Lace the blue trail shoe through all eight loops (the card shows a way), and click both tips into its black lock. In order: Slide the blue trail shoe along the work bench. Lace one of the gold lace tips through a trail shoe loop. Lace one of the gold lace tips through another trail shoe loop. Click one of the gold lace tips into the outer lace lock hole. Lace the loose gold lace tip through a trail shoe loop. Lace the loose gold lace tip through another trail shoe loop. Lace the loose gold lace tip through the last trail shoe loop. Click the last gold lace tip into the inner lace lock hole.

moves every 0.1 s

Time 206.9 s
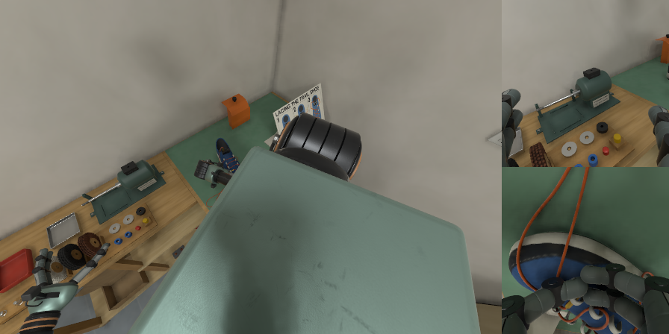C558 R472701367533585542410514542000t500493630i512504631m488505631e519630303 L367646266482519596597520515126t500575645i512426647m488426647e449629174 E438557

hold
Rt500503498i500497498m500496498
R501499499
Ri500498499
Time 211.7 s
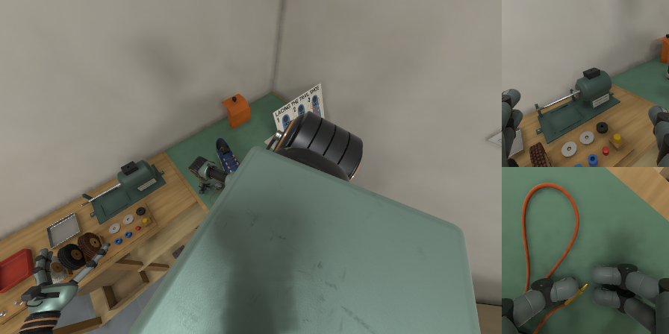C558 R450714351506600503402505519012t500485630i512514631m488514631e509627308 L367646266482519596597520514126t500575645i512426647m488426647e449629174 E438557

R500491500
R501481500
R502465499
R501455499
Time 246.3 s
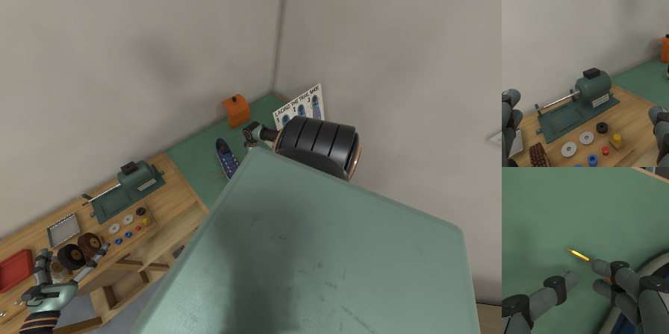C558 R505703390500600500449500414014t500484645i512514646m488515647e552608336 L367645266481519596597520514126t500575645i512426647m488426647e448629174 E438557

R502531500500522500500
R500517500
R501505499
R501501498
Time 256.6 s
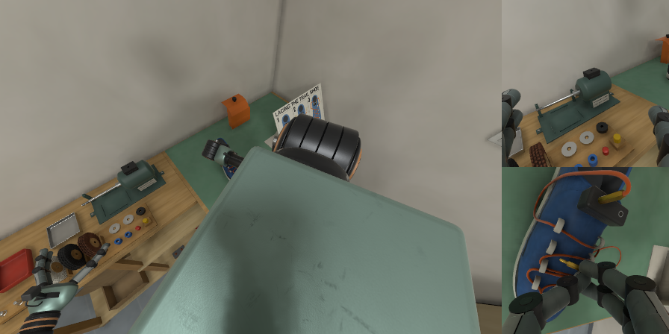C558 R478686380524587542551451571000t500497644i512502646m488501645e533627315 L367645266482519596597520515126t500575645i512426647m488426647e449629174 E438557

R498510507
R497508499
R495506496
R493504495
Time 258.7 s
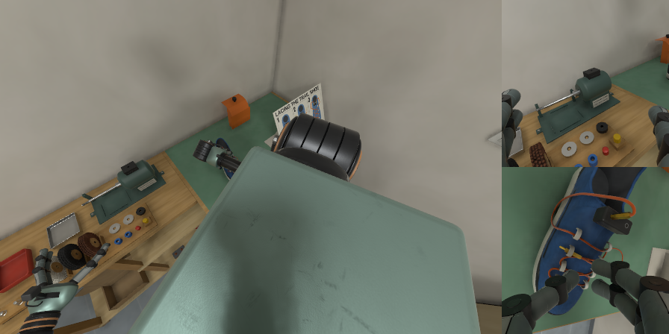C558 R471681375524587543551451571012t500485645i512514646m488514646e527628311 L367646266482519596597520514126t500575645i512426647m488426647e449629174 E438557

Rm500501500
Rt500491503i500508503m500509503
Rt500473506i500527506m500528506
Rt500454503i500547503m500543503
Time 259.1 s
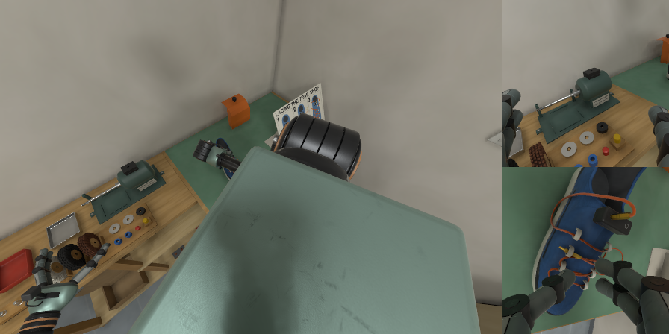C558 R471681375524587543551451571030t500476649i512523650m488523650e527628311 L367645266482519596597520514126t500575645i512426647m488426647e449629174 E438557

Rt500448497i500550497m500550497
Rt500464494i500536494m500537494
Rt500481495i500519495m500521495
hold
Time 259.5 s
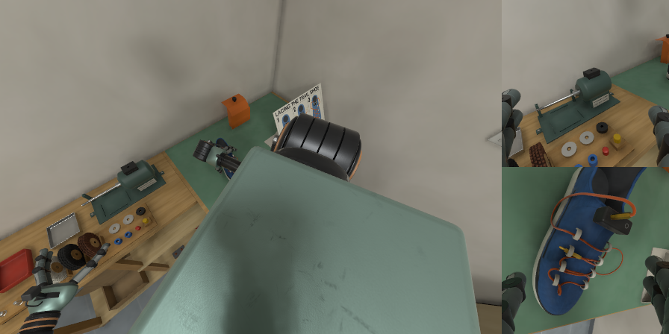C558 R471681375524587543551451571126t500427646i512571647m488571647e527628311 L367646266482519596597520514126t500575645i512426647m488426647e449629174 E438557

hold
R500489500495483490500t500504500i500496500m500496500
R500479501491466479500t500512500i500488500m500488500
R498476502489458474500t500512500m500488500
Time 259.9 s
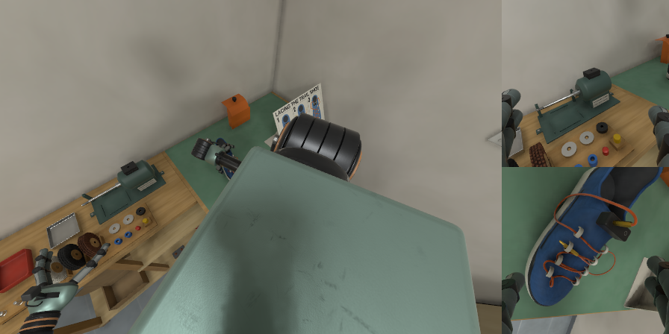C558 R471677375526587543526451583121t500430646i512568647m488568647e526628312 L367645266482519596597520514126t500575645i512426647m488426647e449629174 E438557

R496479503489459475500t500510499i500489499m500489499
R494483505489459476500t500507500i500489500m500489500
R493486507490459476500t500506500i500489500m500488500
R492489507489459476500t500505500i500488500m500488500
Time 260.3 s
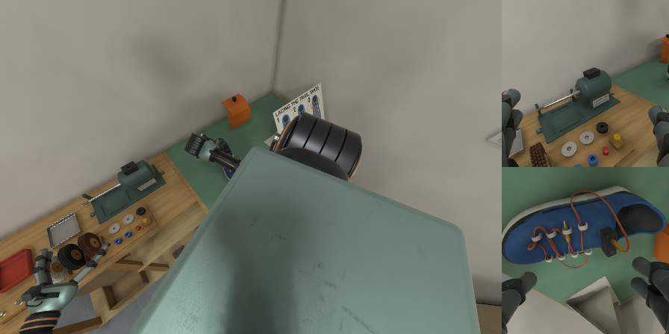C558 R469670378530584546459467585095t500441646i512554647m488553647e522628313 L367646266482519596597520515126t500575645i512426647m488426647e449629174 E438557

R493492506489460476500t500506500i500488498m500488497
R494495505489461475500t500507500i500488494m500488492
R495498504488462474500t500508500i500487488m500487486
R495500503487462473500t500509499i500488486m500488487
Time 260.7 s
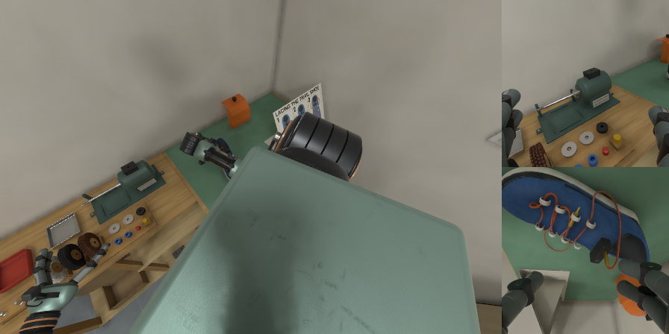C558 R466668380532581549414503552072t500449646i512538641m488537639e517627312 L367645266482519596597520515126t500575645i512426647m488426647e449629174 E438557

R496503502486463473500t500510495i500490490m500490492
R497507501485463472500t500510491i500490494m500490496
R496509500485464472500t500510488i500491498m500491499
R496512498484464472500t500511488i500487500m500487500
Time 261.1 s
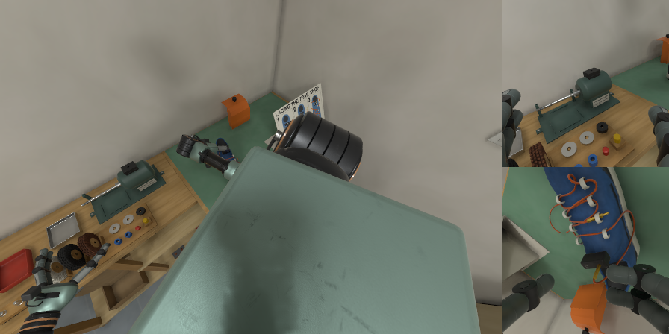C558 R464670381537578551410543499046t500462638i512526631m488525631e512627311 L367646266481519596597520515126t500575645i512426647m488426647e449629174 E438557

R496515497483463471500t500510492i500488500m500488500
R497518495483464471500t500508496i500495500m500495500
R497521493482464470500t500506499i500495500m500496500
R496524491481464471500t500505500i500497500m500498500
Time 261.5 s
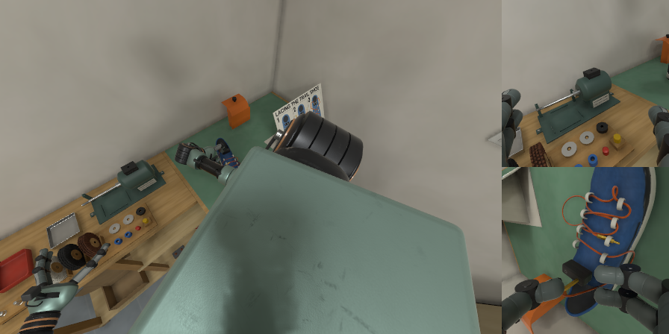C558 R463678379543574552448567447026t500473630i512516631m488515631e506627308 L367645266481519596597520515126t500575645i512426647m488426647e449629174 E438557

R496526490480464471500t500510500
R496529487480464471500t500503499i500499499m500498499
R495529486482466473500t500506498i500495498m500495498
R497520490488477482500t500505500i500499500m500499500
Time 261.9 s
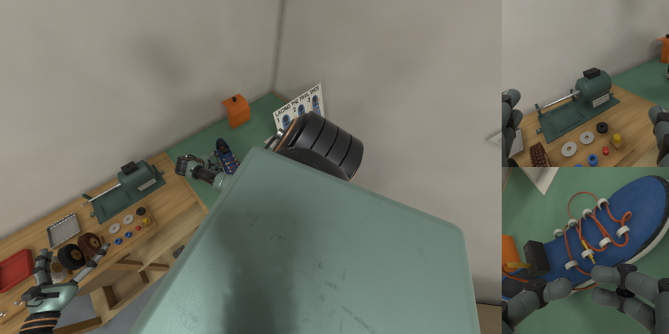C558 R461690375546571554510556418016t500479629i512513630m488512630e500626305 L367646266481519596597520515126t500575645i512426647m488426647e449629174 E438557

R499506496m500501500
R501499500499498500500t500502501m500502501
Rt500504498i500498499m500498499
R502499500t500502500i500501500m500501500
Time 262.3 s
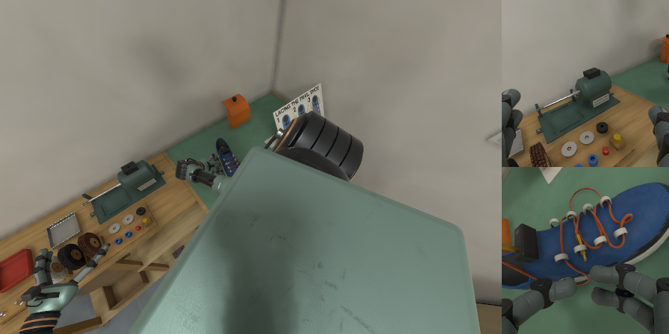C558 R460691374545571554520551417011t500484629i512512630m488512630e500626304 L367645266482519596597520514126t500575645i512426647m488426647e449629174 E438557

R502500501m500501500
R508506506
R514512511
R515513510
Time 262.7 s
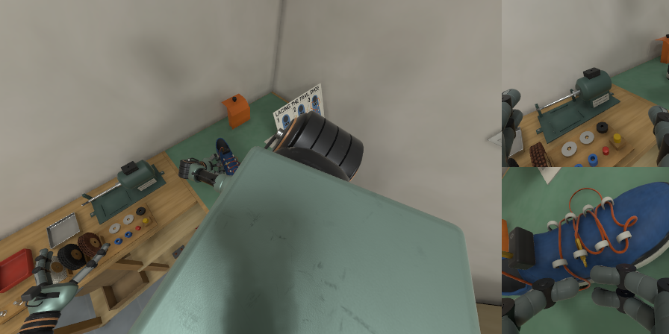C558 R463694376545571554520551417010t500486630i512513630m488513630e501626306 L367646266482519596597520515126t500575645i512426647m488426647e449629174 E438557

R511510508
R507506505
R503503503
R502501501
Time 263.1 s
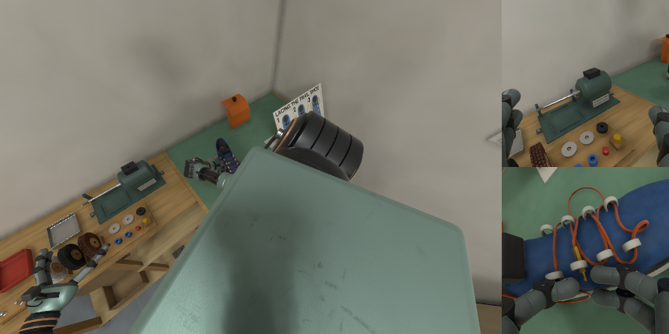C558 R465697379545571555520551417010t500486629i512513630m488513630e502626308 L367646266482519596597520515126t500575645i512426647m488426647e449629174 E438557

hold
hold
Rt500504500i500496500m500496500
Rt500505500i500495500m500495500
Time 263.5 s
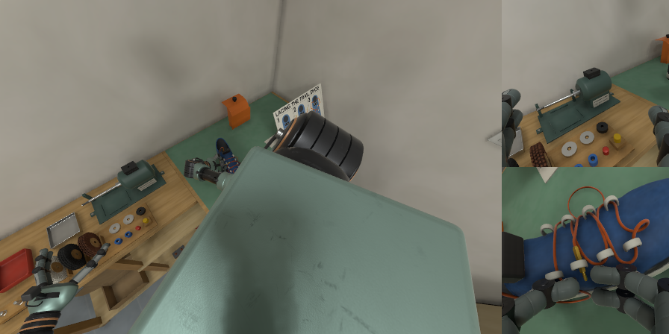C558 R466697379545571555520552417009t500486629i512512630m488513630e502626308 L367646266482519596597520515126t500575645i512426647m488426647e449629174 E438557

hold
Rt500504500i500495500m500495500
Rt500504500i500495500m500495500
Ri500495500m500495500
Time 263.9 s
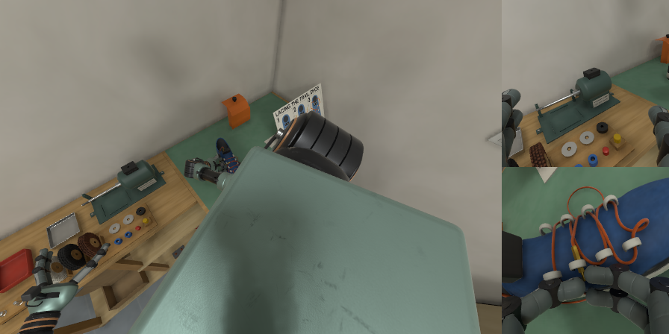C558 R466698379545571554520551417000t500492629i512507631m488507631e502626308 L367646266482519596597520514126t500575645i512426647m488426647e449629174 E438557

Rt500504500i500501500m500495500
Rt500504500m500495500
Rt500504500i500501499
Rt500504500
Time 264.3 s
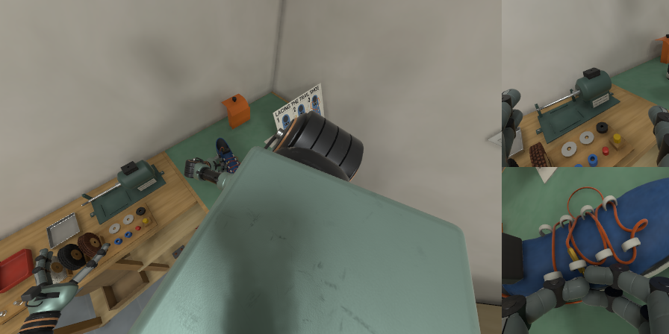C558 R466698379545571554520551417000t500495630i512508631m488503632e502626308 L367646266482519596597520514126t500575645i512426647m488426647e449629174 E438557

Rt500502498i500496499m500497498
Rt500504497i500494498m500495497
Rt500503497i500495498
hold
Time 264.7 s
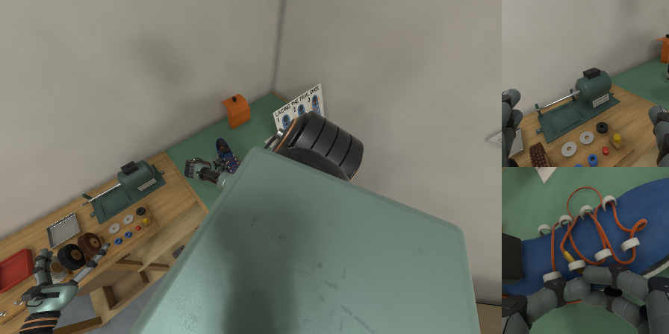C558 R466698379545571554520551417000t500496630i512507631m488503631e502626308 L367646266482519596597520515126t500575645i512426647m488426647e449629174 E438557

hold
hold
R499498499499503505500
R497498498498506510500
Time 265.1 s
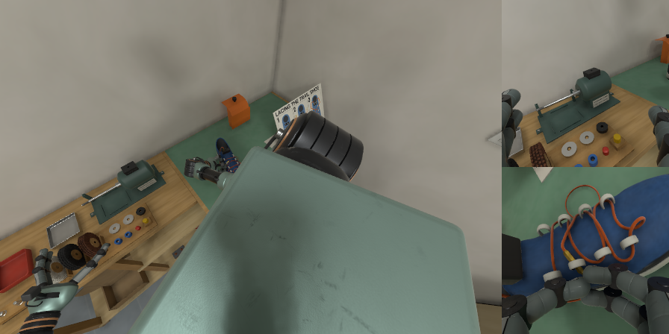C558 R465697379543573553515552416000t500495630i512506631m488502631e502626308 L367646266482519596597520514126t500575645i512426647m488426647e449629174 E438557

R497499498498507512500m500496498
R498499497498507512500
R499499497498507513500
R499499498498508515500
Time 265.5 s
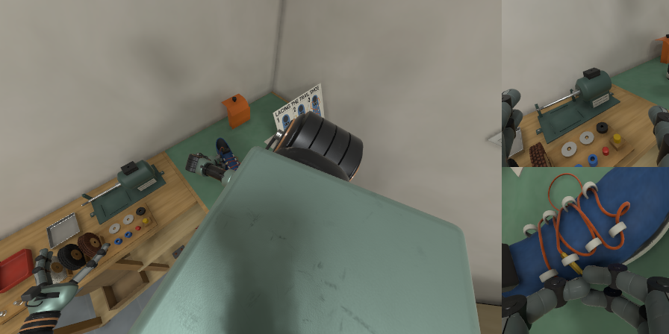C558 R464698378535581547498550414000t500495630i512506631m488502631e507627309 L367646266482519596597520514126t500575645i512426647m488426647e449629174 E438557

R500499499498509515500
R499499499497509515500
R499499499497507513500
R499498498498506511500
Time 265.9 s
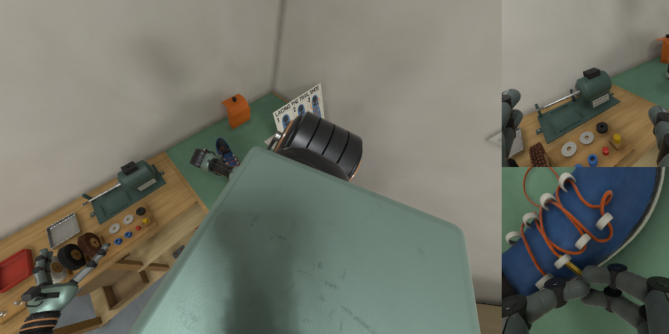C558 R463698377523589541478545414000t500495630i512506631m488502631e514627311 L367646266482519596597520514126t500575645i512426647m488426647e449629174 E438557

R498498498499504507500
R496500497
R494501496500500501500
R493502495
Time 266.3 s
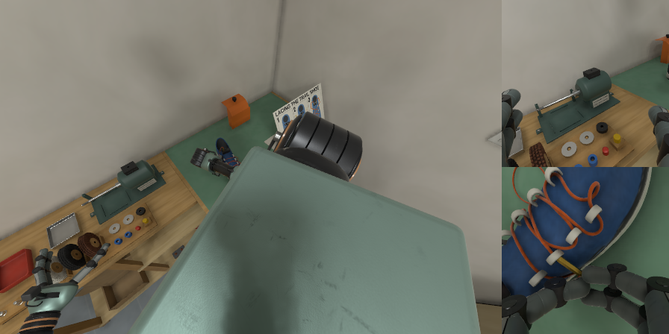C558 R461698376520590540474544414000t500495630i512505631m488502631e515628311 L367646266482519596597520514126t500575645i512426647m488426647e449629174 E438557

R491502494
R490503494
R489503493
R489503492
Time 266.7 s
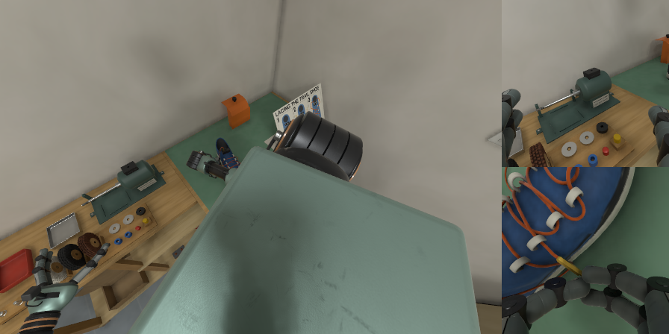C558 R456700374520590539474544414000t500495630i512505631m488502631e511627309 L367645266482519596597520515126t500575645i512426647m488426647e449629174 E438557

R492501495
R497500497
hold
hold
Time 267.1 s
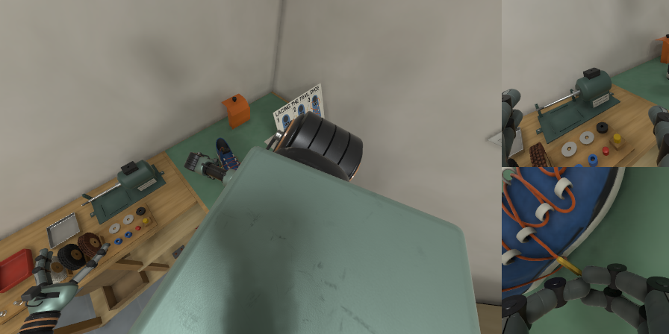C558 R455700373520590540474544414000t500495630i512505631m488502631e509627308 L367646266482519596597520515126t500575645i512426647m488426647e449629174 E438557

R486508491491499503500
R472516482482499506500
R465516479478499508500
R471513481481500507500
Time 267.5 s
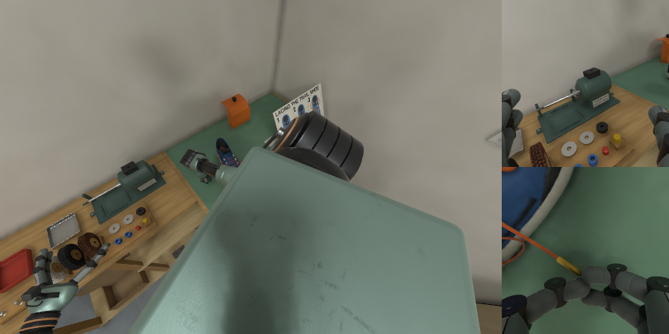C558 R444706366512598518472521406000t500495630i512505631m488502631e501624312 L367646266481519596597520515126t500575645i512426647m488426647e449629174 E438557

R479510485485500506500
R488509487488500505500
R499509492492500503500
R507510496
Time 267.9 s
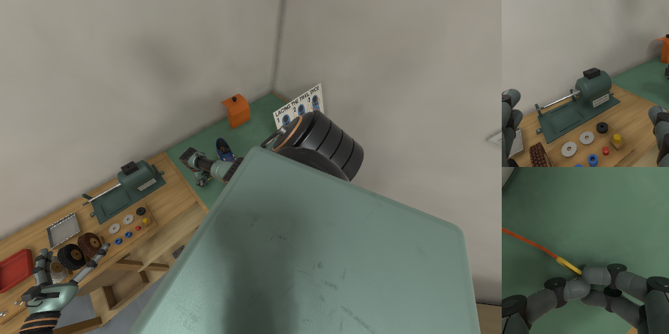C558 R440711361507600504471506404000t500495630i512505631m488502631e495620316 L367645266482519596597520515126t500575645i512426647m488426647e449629174 E438557

R510510502
R510508506
R506503506
hold
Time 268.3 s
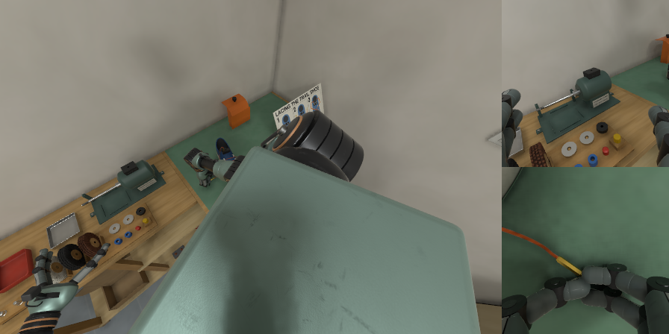C558 R442714363506600504471505404000t500495630i512505631m488502631e496620318 L367646266482519596597520514126t500575645i512426647m488426647e449629174 E438557

hold
hold
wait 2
Rt500501499i500499499m500498499
Rt500501500i500499500m500499500
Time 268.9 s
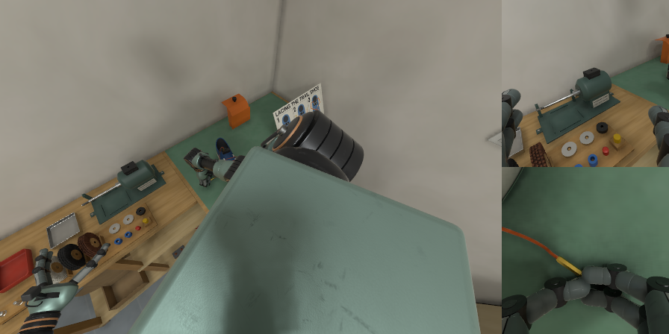C558 R442714363506600504471505404000t500495630i512505631m488502631e496620318 L367645266482519596597520514126t500575645i512426647m488426647e449629174 E438557

Rt500498500i500502500m500502500
Rt500497500i500503500m500503500
Rt500496500i500505500m500504500
Rt500492500i500508500m500510500
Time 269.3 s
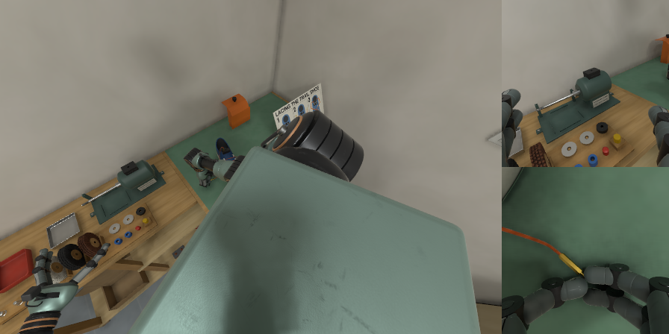C558 R443714363506600504471505404000t500493630i512508631m488505632e496620318 L367646266482519596597520514126t500575645i512426647m488426647e449629174 E438557

Ri500506500m500509499
Rt500494500
hold
hold
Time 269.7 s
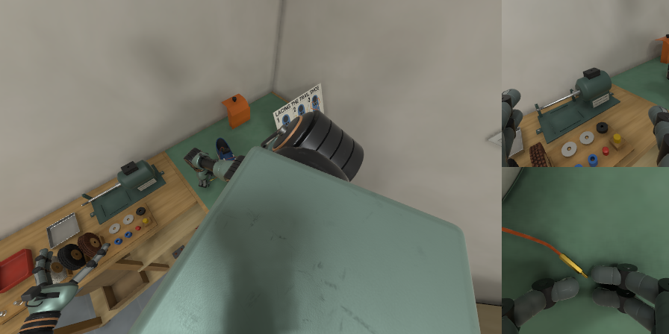C558 R442714363506600504471505404011t500485630i512514631m488514631e496620318 L367646266482519596597520514126t500575645i512426647m488426647e449629174 E438557

R501494500
R501486500
R501473500
R501458499
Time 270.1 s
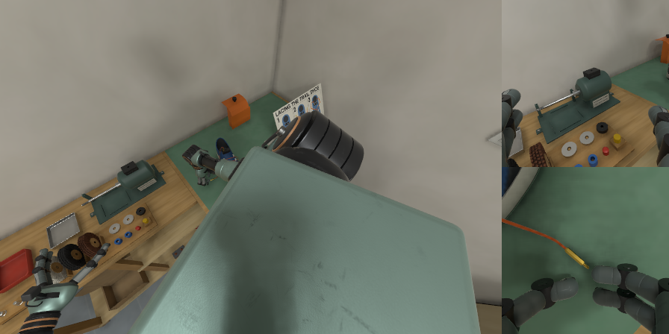C558 R443706363506600504471506404012t500485630i512514631m488514631e499621317 L367646266482519596597520514126t500575645i512426647m488426647e449629174 E438557

R501460499
R501476499
hold
hold
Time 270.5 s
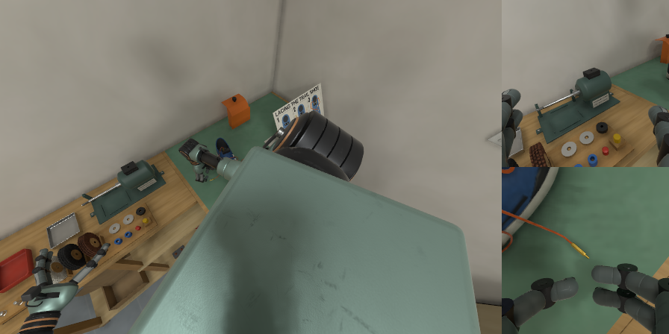C558 R442698363506600504471506404012t500485630i512514631m488514631e503623317 L367646266482519596597520514126t500575645i512426647m488426647e449629174 E438557

hold
hold
hold
Rt500493506i500507506m500507506
Rt500475517i500525516m500525516
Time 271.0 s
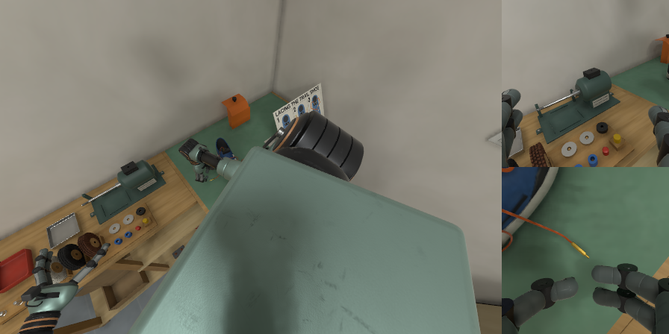C558 R442698363506600504471505404014t500484631i512515632m488515632e503623317 L367645266482519596597520514126t500575645i512426647m488426647e449629174 E438557

Rt500457517i500541517m500541517
Rt500452510i500548510m500548510
Rt500465501
Rt500479497i500521498m500520498
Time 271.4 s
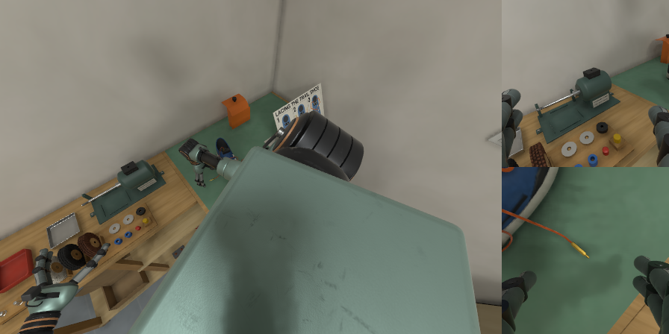C558 R442698363506600504471505404112t500434648i512564649m488564649e503623317 L367646266482519596597520514126t500575645i512426647m488426647e449629174 E438557

Ri500510498m500510498
Ri500506498
R501499499500503501500t500504499i500498499m500498499
R503500500501520502500t500512500i500489500m500489500
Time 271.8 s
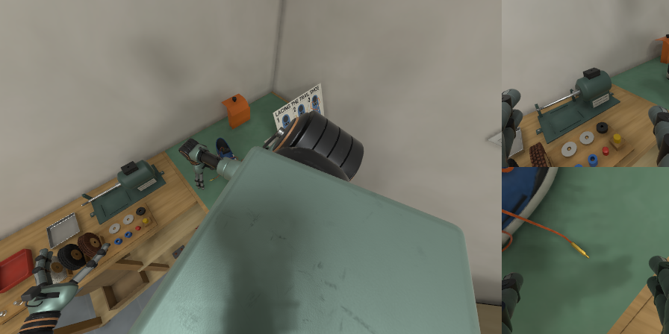C558 R442698363506600504470505405126t500427646i512572647m488572647e503623317 L367645266482519596597520514126t500575645i512426647m488426647e449629174 E438557

R505500501502539502500t500513500i500489500
R506500501502550502500t500511499i500490499m500490499
R505499501502551503500t500507499i500490499m500490499
R505499501502551503500t500505500i500489500m500489500
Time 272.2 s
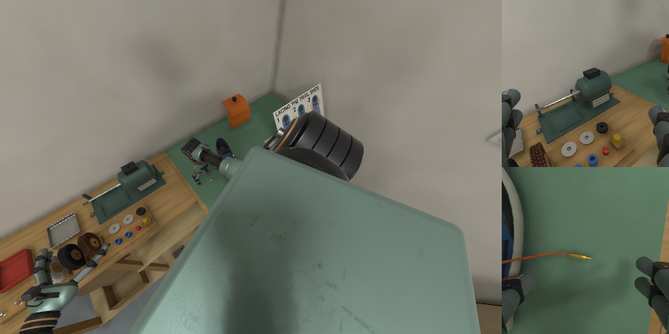C558 R444699364505600503420506440100t500441645i512558647m488558647e505623317 L367645266482519596597520514126t500575645i512426647m488426647e449629174 E438557

R505500501502551503500t500505500i500488500m500488500
R506500501501551502500t500506500i500488500m500488500
R506500501501551502500t500507500i500488500m500488500
R505499501501552502500t500508500i500488500m500488500
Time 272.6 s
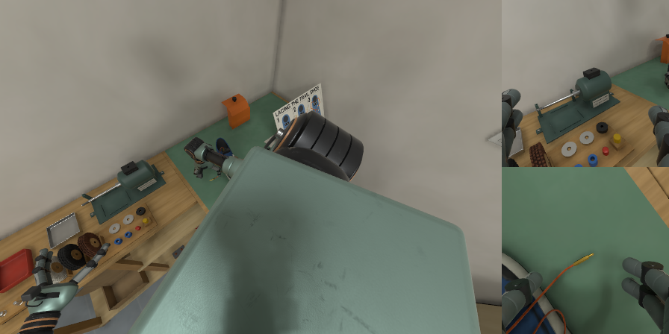C558 R446699364504600502400503509079t500448645i512544647m488544647e508624318 L367646266482519596597520514126t500575645i512426647m488426647e449629174 E438557

R505499500501551502500t500508500i500488500m500488500
R505499500501551502500t500509500i500488500m500488500
R506500500500551502500t500509500i500488500m500488500
R506500501500551502500t500509500i500488500m500488500
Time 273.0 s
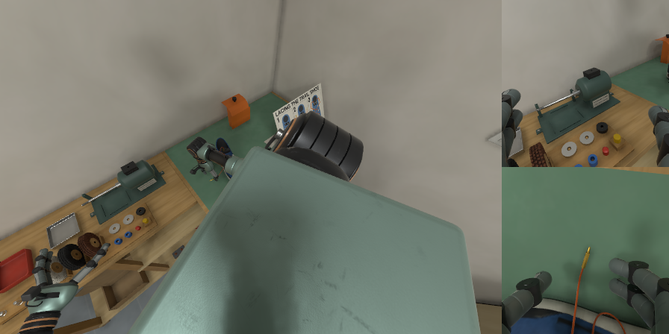C558 R448699364502600501431501573056t500458645i512530647m488530647e510624318 L367646266482519596597520514126t500575645i512426647m488426647e449629174 E438557

R505499501500551501500t500512500i500488500m500488500
R504499501500551501500t500512500i500488500m500488500
R505499500500551501500t500512500i500495500m500495500
R505499500500551501500t500512500i500495500m500495500
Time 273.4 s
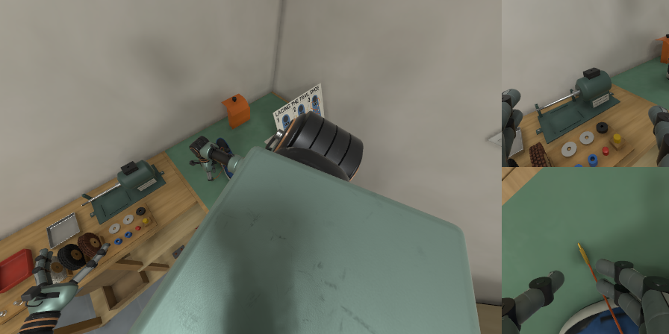C558 R449699365501600500497500600029t500471646i512518647m488518647e512624319 L367646266482519596597520514126t500575645i512426647m488426647e449629174 E438557

R505499500500548501500t500512500
R504499500500531501500t500501499i500496499m500497499
Rt500505498i500493498m500493498
Rt500501500i500499500m500499500
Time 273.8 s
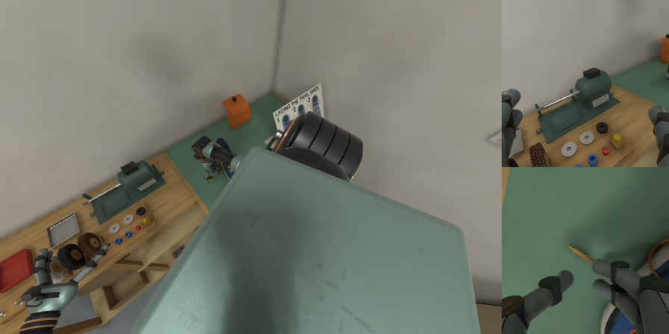C558 R451699365500600500542501591018t500479645i512514646m488514646e514624319 L367645266482519596597520514126t500575645i512426647m488426647e449629174 E438557

Rt500508499i500496499m500496499
Rt500511497i500494498m500494498
Rt500501501i500503501m500502501
R500498499t500498501
